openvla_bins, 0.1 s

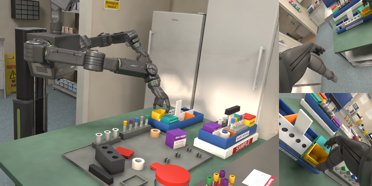R 107 82 1470, -11 96 24, 73 25 -64, 64, tips 13 0 104, 20 77 105, 6 77 105, -8 34 55, -18 33 50. L 17 -174 1855, -9 96 26, -95 -16 27, 81, tips 13 10 103, 18 -89 104, 3 -90 105, -11 -90 102, -24 -88 86. Base. Camera 552, 9 -96 -27

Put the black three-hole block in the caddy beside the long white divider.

119 128 114 129 114 124 205 128 128 128 128 128 128 128 128 128 128 128 128 128 128 128 128 128 128 128 128 128 255 128 128 128 128 128 128 128 128 128 128 128 128 128 128 128 128 128 128
